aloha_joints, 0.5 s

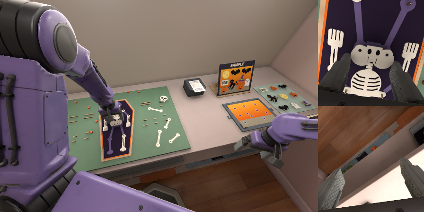R joints 162 24 -3 127 -25 -44 31, 399 -304 898, 0 0 -100, 0 100 0, 94. L joints 146 0 -20 121 32 -33 -2, 406 362 847, 0 0 -100, -47 88 0, 66. Torso joints 698. Base. Head 16 50. Camera 124 22 1409, 61 18 -77, 28 -96 0
[2.546, 0.005, -0.354, 2.117, 0.561, -0.569, -0.036, 0.70, 2.822, 0.412, -0.044, 2.216, -0.435, -0.772, 0.545, 1.00, 0.698, 0.000, 0.000, 0.000, 0.286, 0.877]

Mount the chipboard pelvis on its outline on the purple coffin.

[2.528, 0.014, -0.348, 2.111, 0.559, -0.553, -0.043, 0.59, 2.822, 0.413, -0.045, 2.216, -0.435, -0.772, 0.545, 1.00, 0.698, 0.000, 0.000, 0.000, 0.286, 0.877]
